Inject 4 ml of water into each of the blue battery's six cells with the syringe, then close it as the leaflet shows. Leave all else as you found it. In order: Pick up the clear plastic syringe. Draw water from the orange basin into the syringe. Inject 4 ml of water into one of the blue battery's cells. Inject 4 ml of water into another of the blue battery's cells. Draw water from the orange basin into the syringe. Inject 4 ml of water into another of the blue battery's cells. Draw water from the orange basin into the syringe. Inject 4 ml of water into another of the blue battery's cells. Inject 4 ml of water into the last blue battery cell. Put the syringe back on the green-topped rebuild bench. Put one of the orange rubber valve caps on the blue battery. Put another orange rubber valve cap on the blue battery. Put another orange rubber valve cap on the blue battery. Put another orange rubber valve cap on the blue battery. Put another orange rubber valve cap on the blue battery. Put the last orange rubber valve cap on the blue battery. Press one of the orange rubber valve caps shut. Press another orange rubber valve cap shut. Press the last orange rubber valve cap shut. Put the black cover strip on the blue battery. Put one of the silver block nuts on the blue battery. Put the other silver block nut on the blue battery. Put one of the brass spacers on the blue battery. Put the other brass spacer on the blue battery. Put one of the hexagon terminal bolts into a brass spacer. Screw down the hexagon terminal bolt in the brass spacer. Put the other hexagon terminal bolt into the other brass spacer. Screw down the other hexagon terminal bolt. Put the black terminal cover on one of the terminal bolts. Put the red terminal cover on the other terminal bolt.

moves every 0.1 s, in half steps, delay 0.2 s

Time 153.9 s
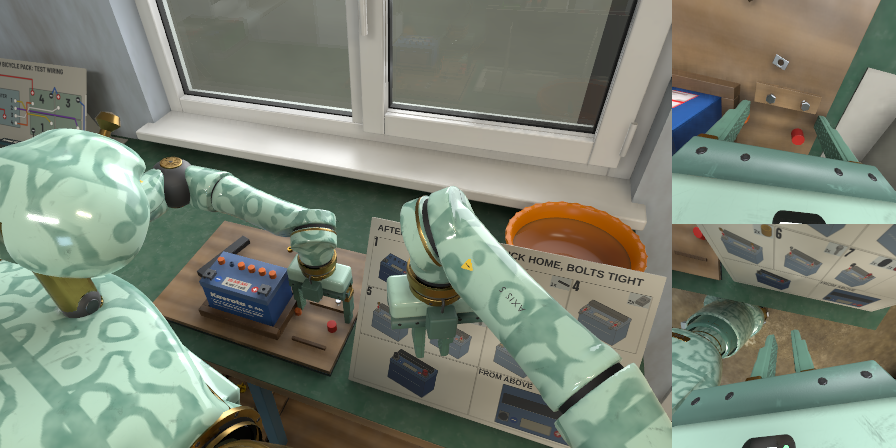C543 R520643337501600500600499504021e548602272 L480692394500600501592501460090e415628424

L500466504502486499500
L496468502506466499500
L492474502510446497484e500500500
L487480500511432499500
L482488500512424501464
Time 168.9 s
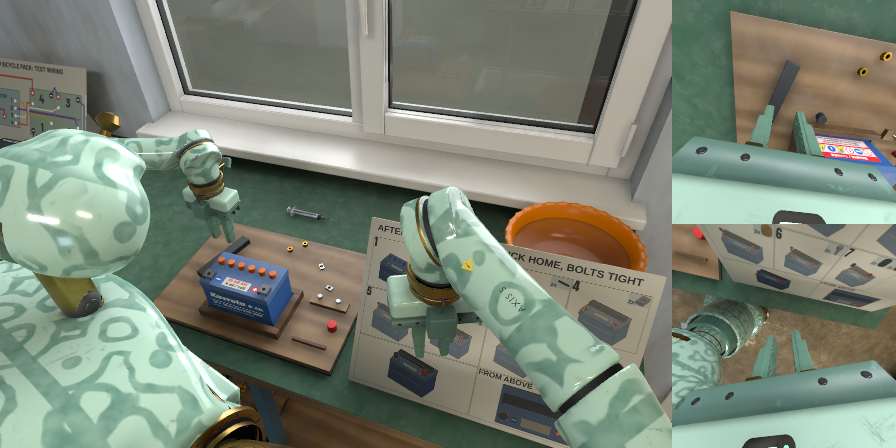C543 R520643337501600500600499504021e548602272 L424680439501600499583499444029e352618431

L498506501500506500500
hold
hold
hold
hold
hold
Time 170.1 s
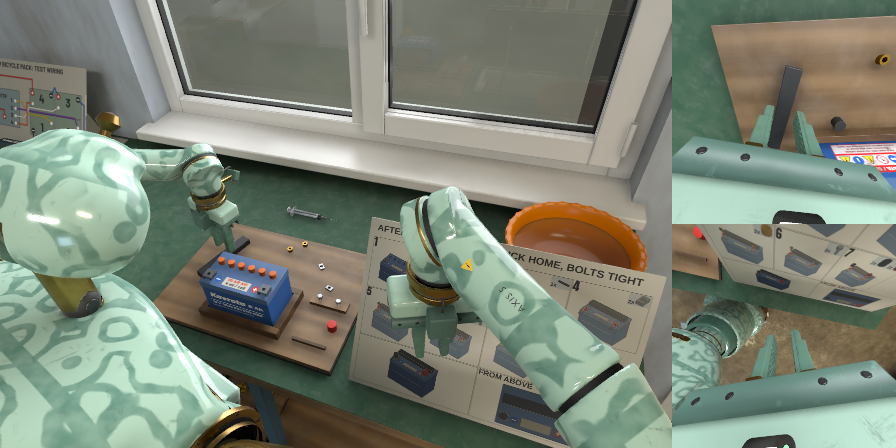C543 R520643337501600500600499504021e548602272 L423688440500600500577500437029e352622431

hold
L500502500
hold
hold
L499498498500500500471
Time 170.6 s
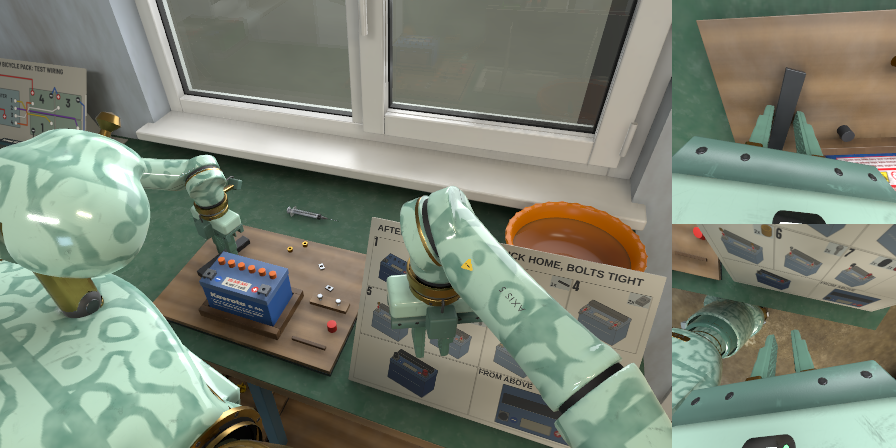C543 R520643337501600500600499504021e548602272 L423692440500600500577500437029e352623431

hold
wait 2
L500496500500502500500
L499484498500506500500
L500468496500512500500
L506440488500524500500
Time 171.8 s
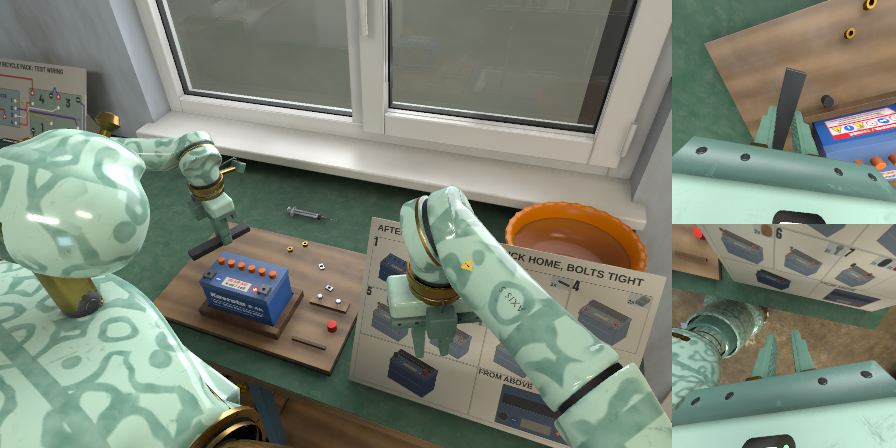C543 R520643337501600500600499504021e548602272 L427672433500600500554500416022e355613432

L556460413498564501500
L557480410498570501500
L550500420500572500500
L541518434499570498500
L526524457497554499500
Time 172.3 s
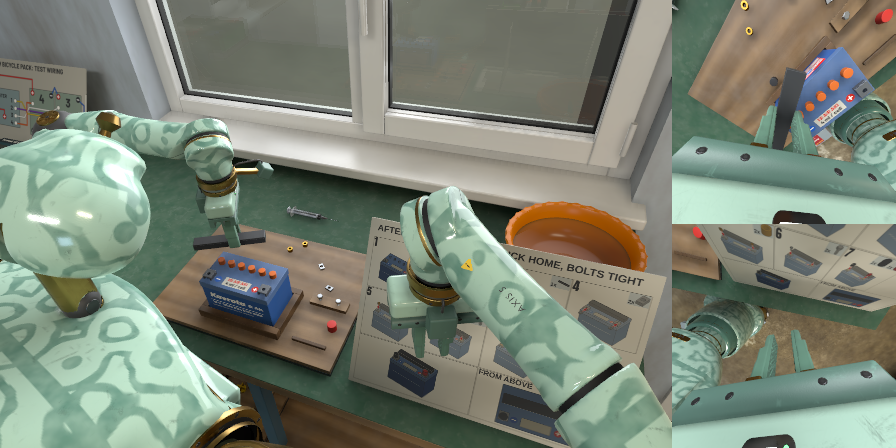C543 R520643337501600500600499504021e548602272 L441660412499600501495501400022e374604434

L514520478497536499500
L505510491499518498500
hold
hold
hold
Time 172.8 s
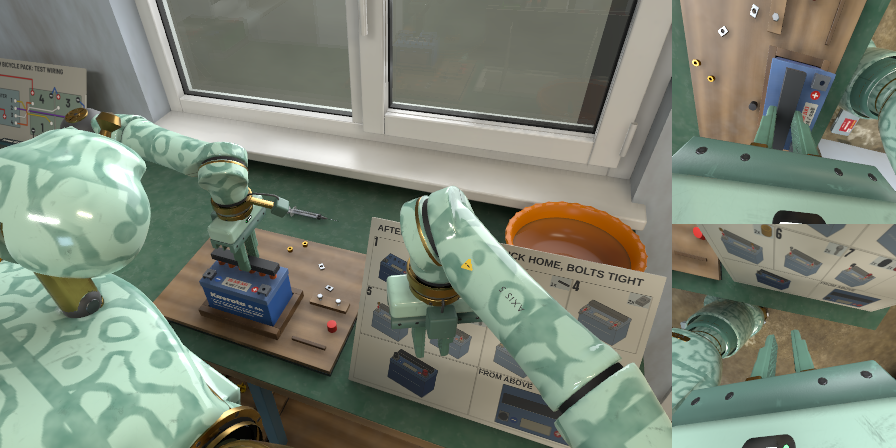C543 R520643337501600500600499504021e548602272 L446664404500600500459500409022e380605434

L500500500
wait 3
L500504500
L499508503
L499508503500498500500
L500506500
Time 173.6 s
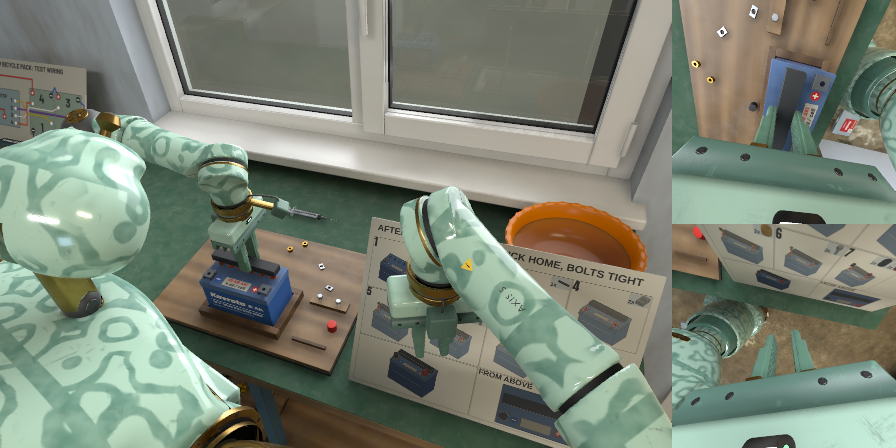C543 R520643337501600500600499504021e548602272 L446665404500600500460500409022e380606434

L499504498
L498504496
hold
L499502498
L500504500
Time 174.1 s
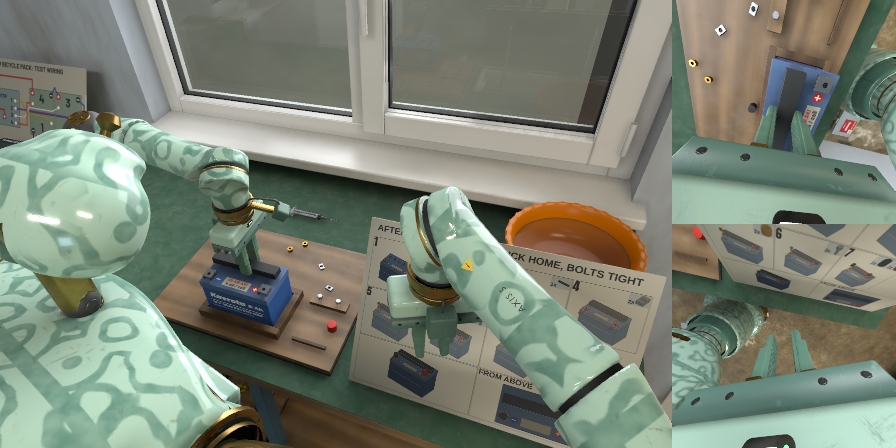C543 R520643337501600500600499504021e548602272 L446667404500600500460500408022e380607434

L500508500
L500508500
L500506500
L500508500
L500512500
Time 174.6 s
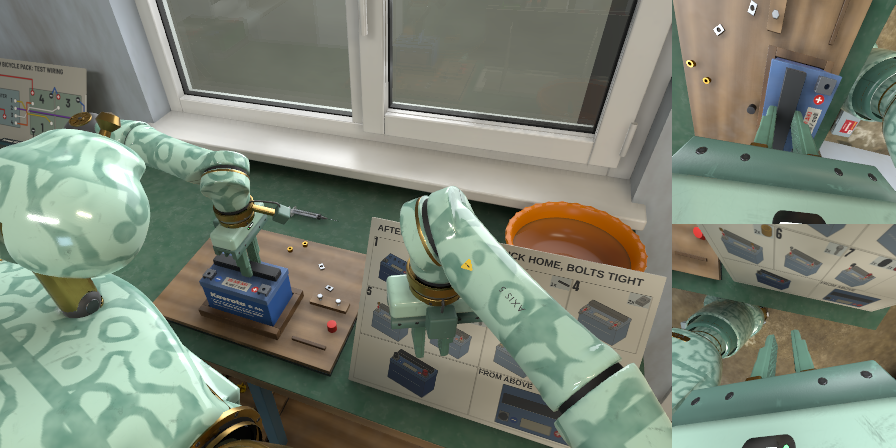C543 R520643337501600500600499504021e548602272 L446668404500600500460500408022e380608434

L500514500
L500516500
L500516500
hold
hold
L500508500
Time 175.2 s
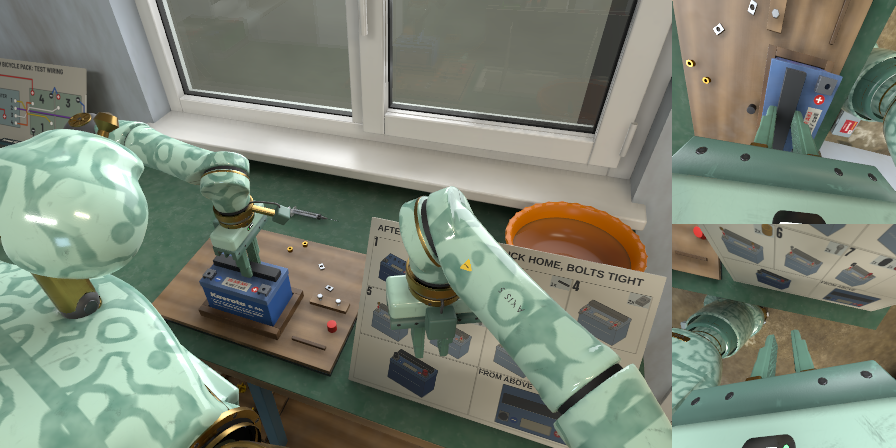C543 R520643337501600500600499504021e548602272 L446669404500600500460500408022e380608434

L499500498500500500510
L499498498500500500508
hold
L498490501
L500480500
L505466502500508500500
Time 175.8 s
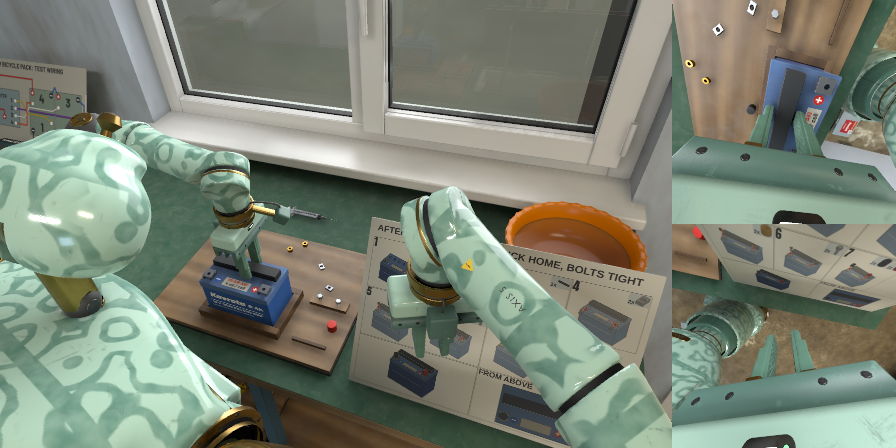C543 R520643337501600500600499504021e548602272 L446668404500600500460500408030e380607434

L512458506500518500500
L531466518500532500500
L553486532500544500492
L574516542500548500500
L583544549500548500496
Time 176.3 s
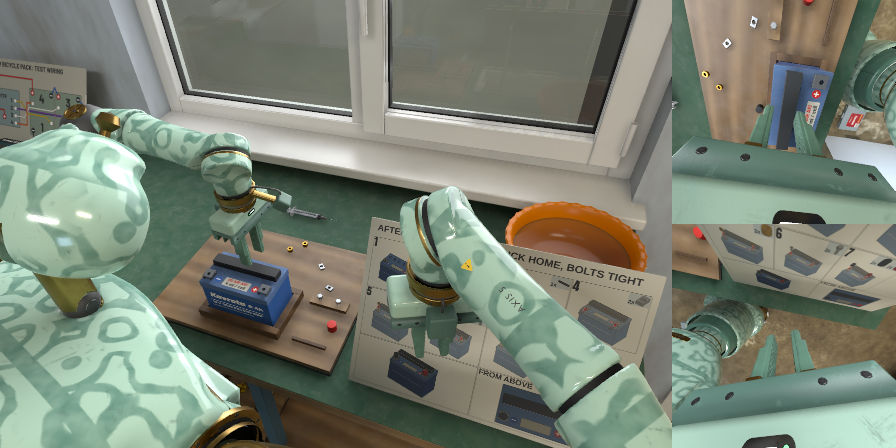C543 R520642337501600500600499504021e548602272 L453660408500600500440500420021e385602433

L583564549502546499500
L578576547502544499500
L566580539502544499500
L551574531501540497500
L531556518501532497500
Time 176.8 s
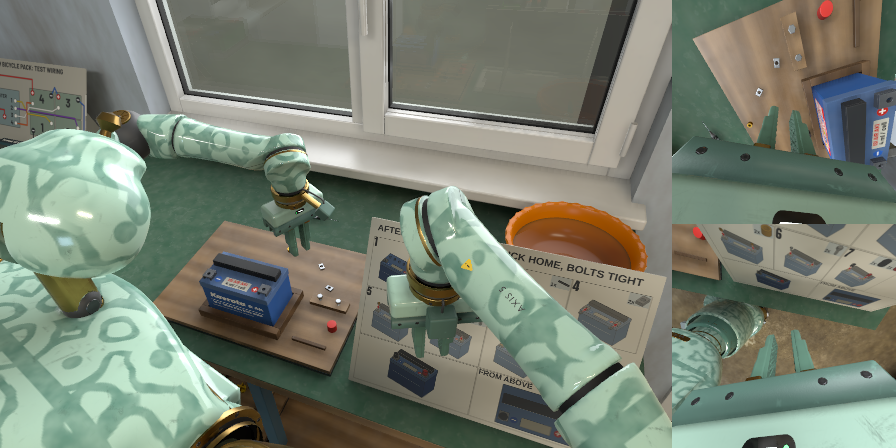C543 R520643337501600500600499504021e548602272 L473675420499600499414498449017e404610430

L513536509501522497500
L504516503
L500504500502502499500
hold
hold
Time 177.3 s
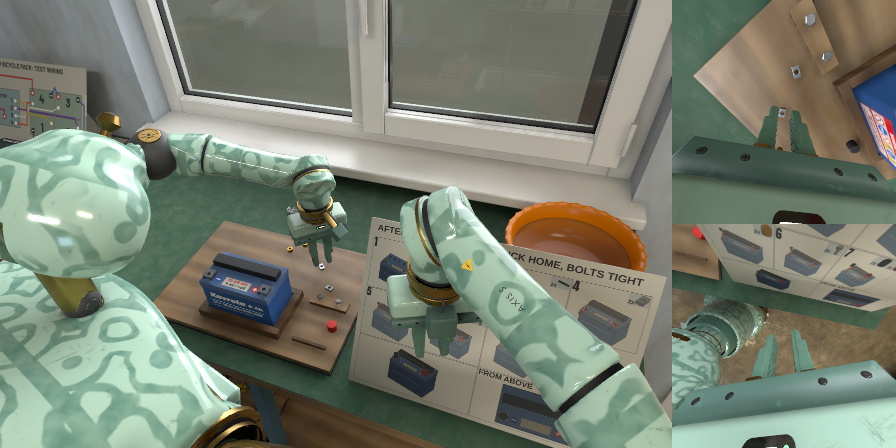C543 R520643337501600500600499504021e548602272 L478686423499600499405499468017e408615428

hold
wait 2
L500514500
L500530500499500498500
L499532498
L499526498
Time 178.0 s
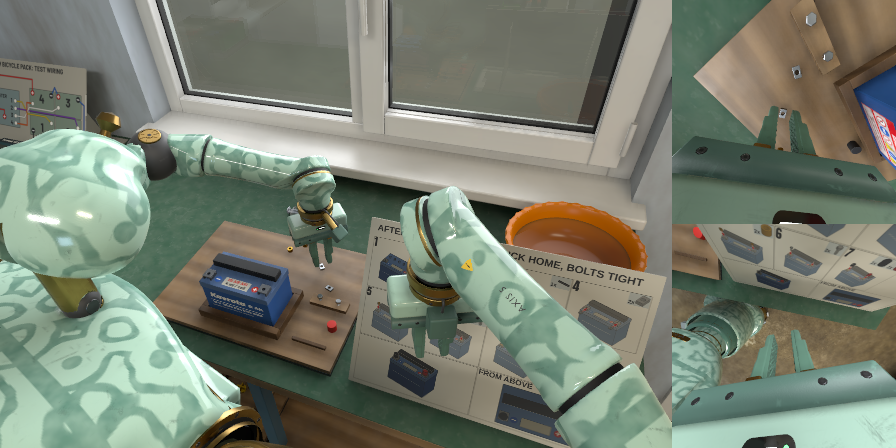C543 R520643337501600500600499504021e548602272 L479688423499600500405499468017e408617428

L499514498
hold
hold
hold
L500500500502500499483
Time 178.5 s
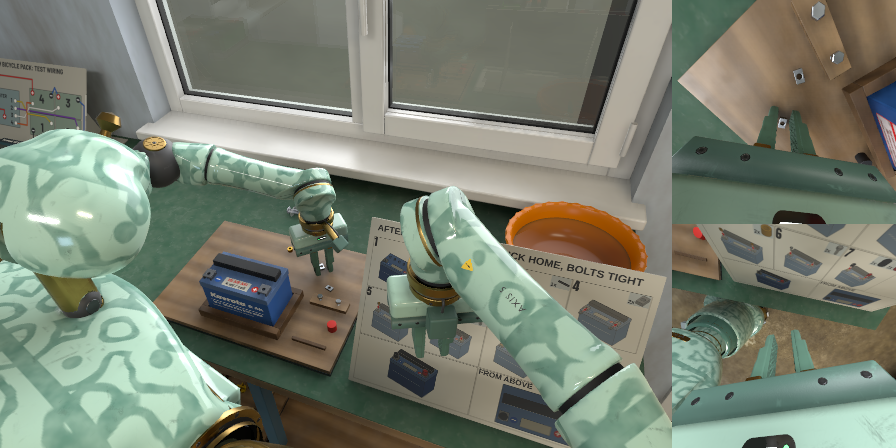C543 R520643337501600500600499504021e548602272 L478693423500600500405500468017e409619428

hold
hold
hold
L497488499
L496472497500504500500
L491446491500512500500
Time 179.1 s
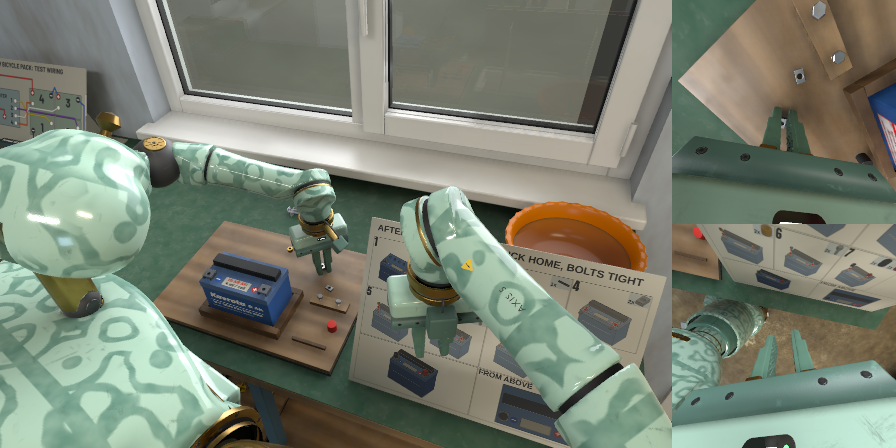C543 R520643337501600500600499504021e548602272 L479693423500600500405500468009e408618428

L483416479501520502500
L474400464501524502500
L463400447498528501500
L453412430498532501500
L441428415499534503500
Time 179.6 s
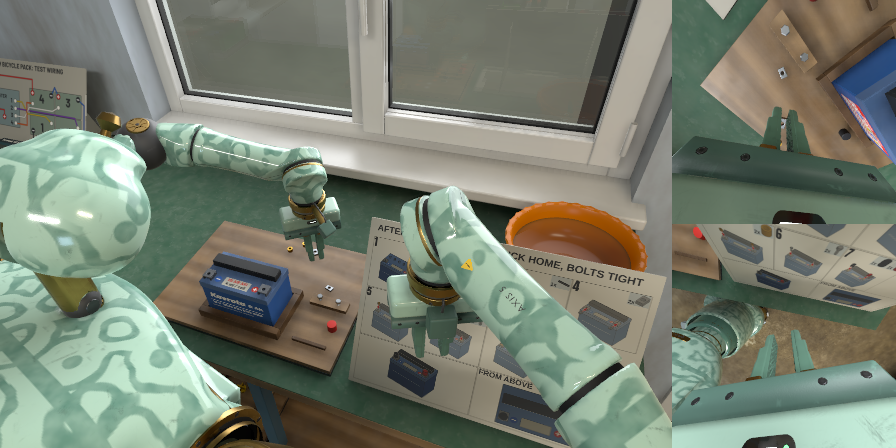C543 R520643337500600500600500504021e548602272 L474673417501600501401501484009e402604429

L434450405499534503500
L432474400499536503500
L435502407499540503500
L444528420499540503500
L459540442498534501500
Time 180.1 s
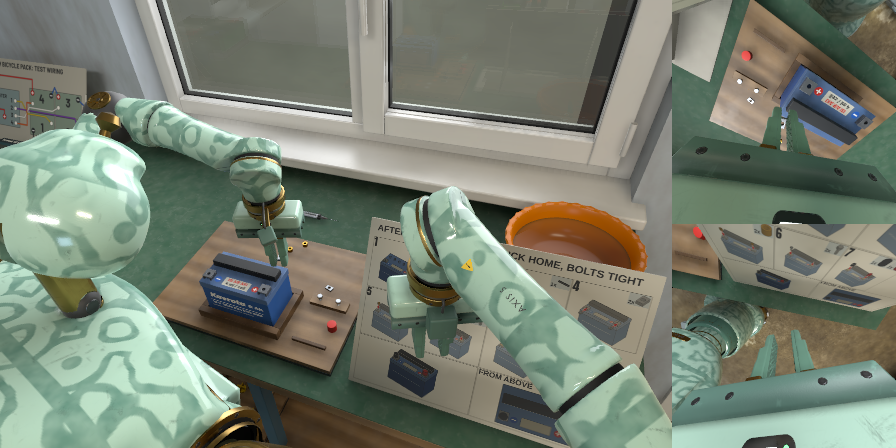C543 R520643337500600500600500504021e548602272 L458660393501600501401501517009e395596429

L477536467498524501500
L490524485498514501500
hold
L497500499500502500500
hold
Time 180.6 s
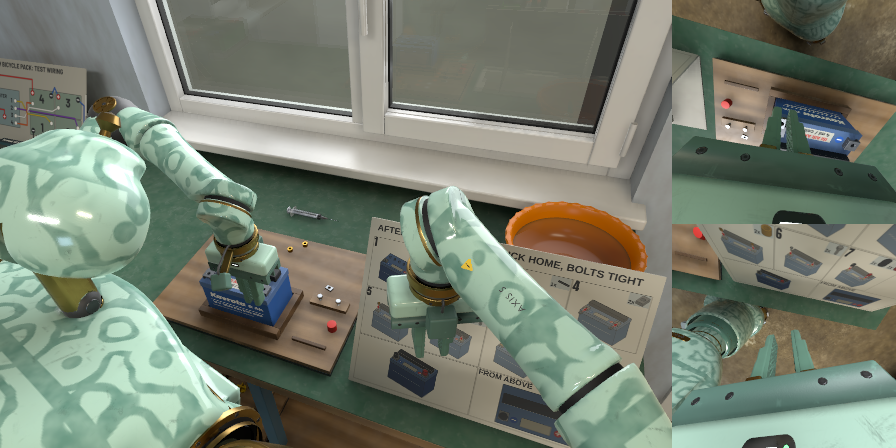C543 R520643337501600500600499504021e548602272 L451668383500600500408500539009e397599430

L499500498
hold
hold
hold
L499500498
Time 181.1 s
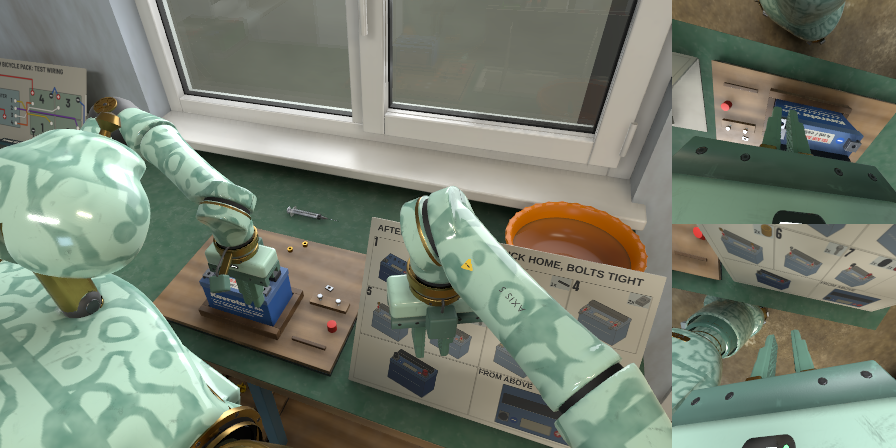C543 R520643337501600500600499504021e548602272 L450668383500600500408500540009e397599430

L499502498
L499506498
L499506498
L499506498
L499504498
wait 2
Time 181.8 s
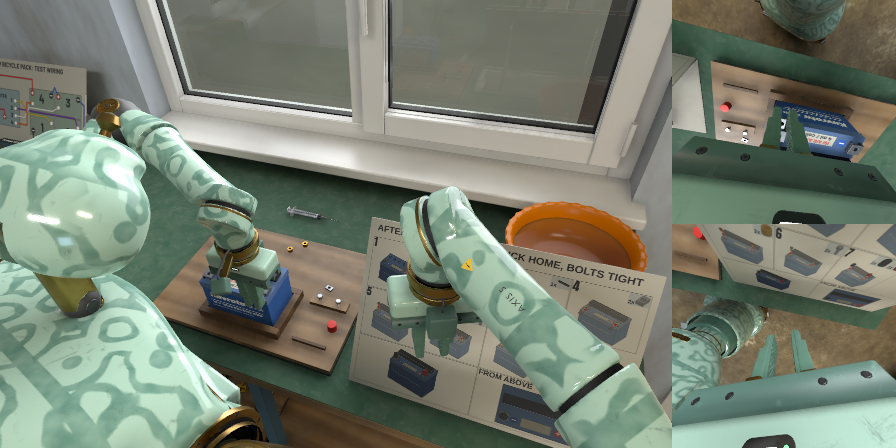C543 R520643337501600500600499504021e548602272 L450669382500600500408500540009e398600430

L499500498
L500502500
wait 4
L499500503
L501500506
L504500509
L504500509
L503500507
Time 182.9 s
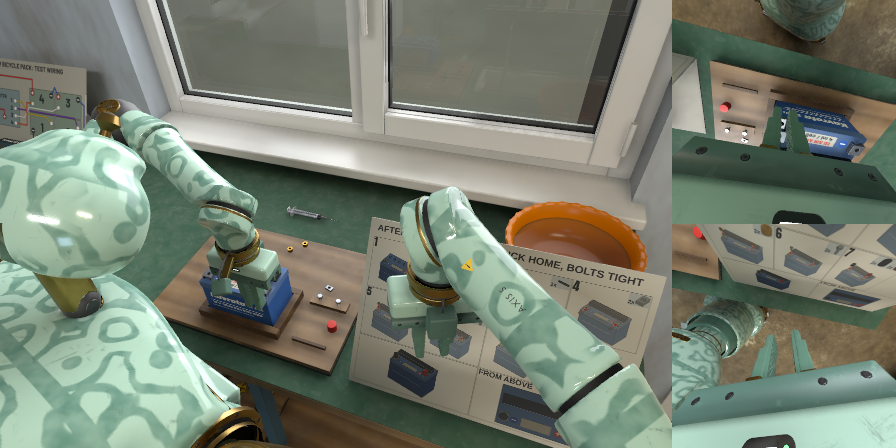C543 R520643337501600500600499504021e548602272 L451670383500600500408500540009e397600430

L503500507
L503500505
hold
hold
L500500500500500500510
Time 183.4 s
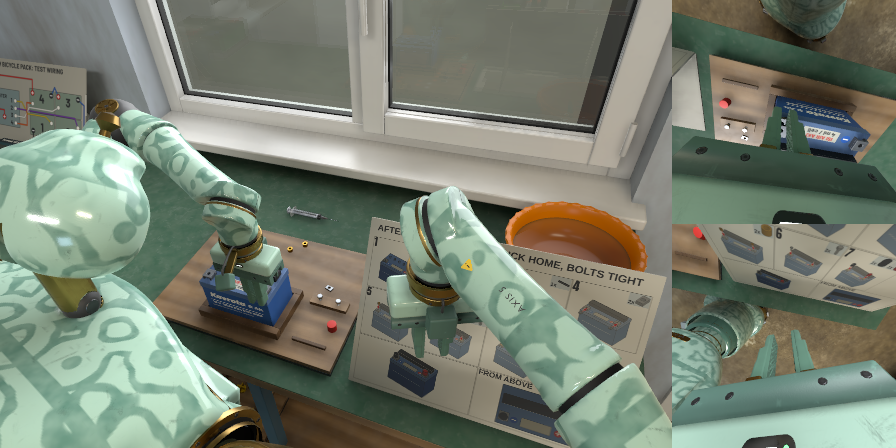C543 R520643337501600500600499504021e548602272 L452670385500600500408500540009e397600430

L500500500500500500507
L499500498
L496498491
L493498486
hold
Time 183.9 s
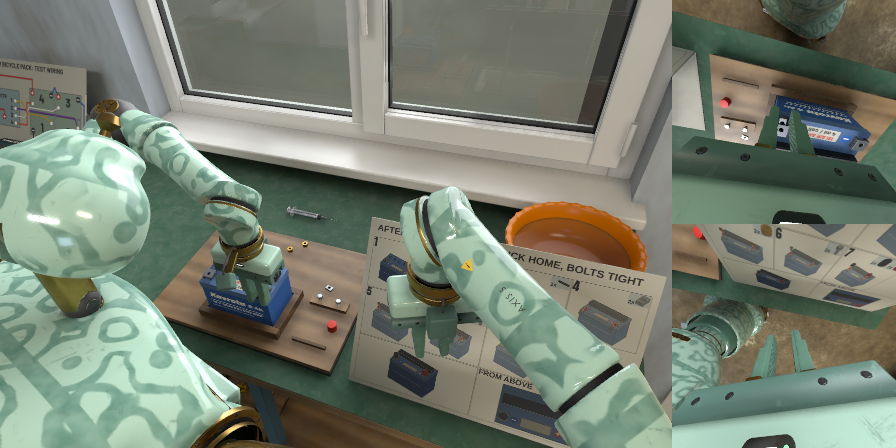C543 R520643337501600500600499504021e548602272 L452670385500600500408500540016e397600430

hold
L499500498498500501484
hold
hold
hold
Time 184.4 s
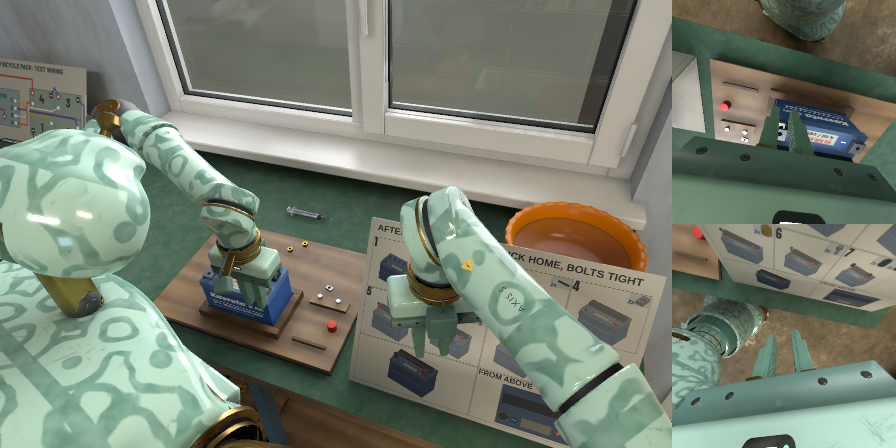C543 R520643337501600500600499504021e548602272 L451670383500600500408500540000e397600430

L498498501
L500498504
L503498507
L503500507
L503500505
L503500505
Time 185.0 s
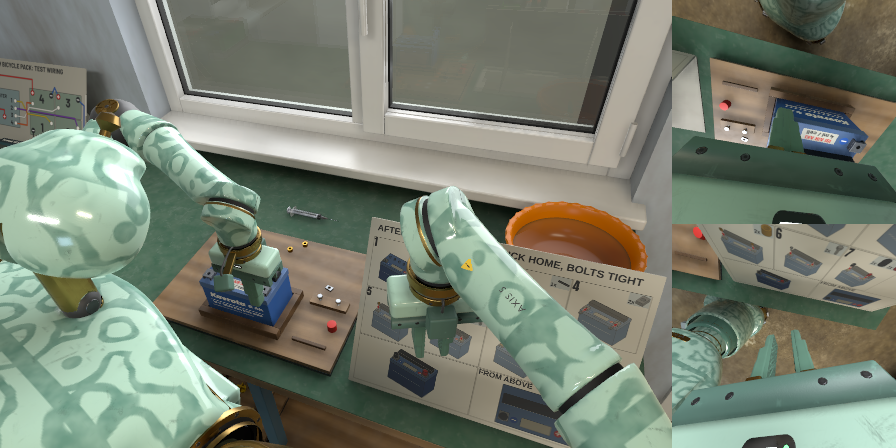C543 R520643337501600500600499504021e548602272 L451669384500600500408500540000e397600430

L502498504
L501498502
hold
hold
L499496498
L498492496
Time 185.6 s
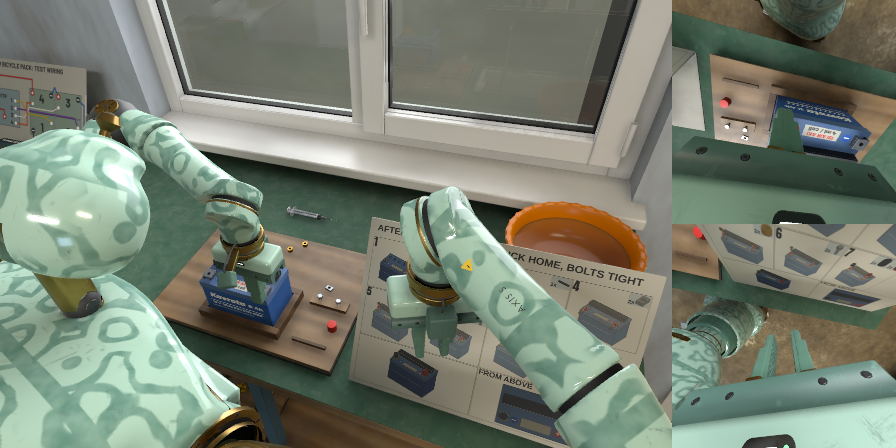C543 R520643337501600500600499504021e548602272 L452669385499600500408500540000e397600430

L498480496500494500500
L501470502498484501510
L514460515496462500506
L531454532494442501500
L549458552489430501507
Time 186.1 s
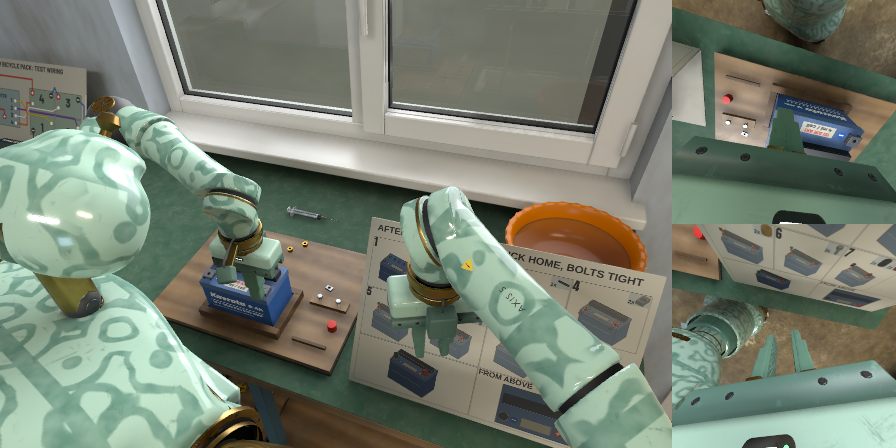C543 R520643337501600500600499504021e548602272 L452664386499600499405500531006e395598430

L565468566488426499513
L575494573490426498500
L578522569492428497500
L572556552493434495500
L559582536495442494500
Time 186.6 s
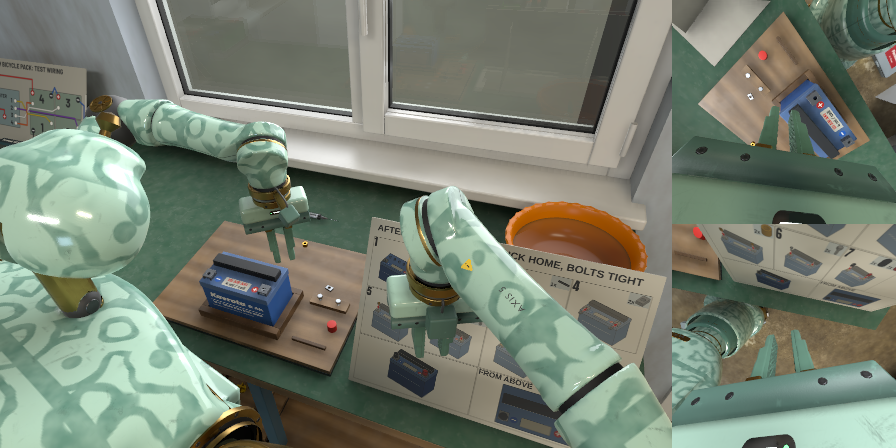C543 R520643337501600500600499504021e548602272 L469658402503599490406500465015e399601430

L545598520497452495500
L535600508497462495500
L522578500498474496500
L512552497501486497500
L503526496501494497500
